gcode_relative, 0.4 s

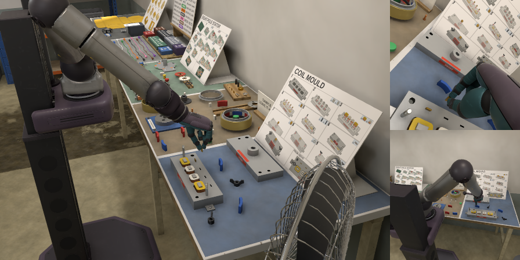R 381 -322 94, 6 -2 -100, 100 -5 7, 0, tips 15 41 124, 16 55 126, 6 45 66, -10 42 58, -21 41 53. Base. Camera 46 -1335 706, 26 85 -46, 95 -32 -4

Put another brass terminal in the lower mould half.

G91 G1 X-9.8 Y-14.6 Z-27.0 A-0.2 B0.1 C0.1 S0.0
